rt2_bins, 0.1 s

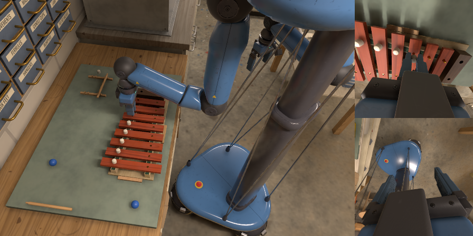R 195 -223 127, 0 0 -100, -7 -100 0, 94. L 317 396 105, 0 0 -100, 70 -71 0, 15. Base. Camera -307 695 930, 46 -41 -79, -62 -79 4

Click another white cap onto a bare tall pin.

0 128 128 128 128 128 128 0 128 128 126 128 128 128 255 128 128 128
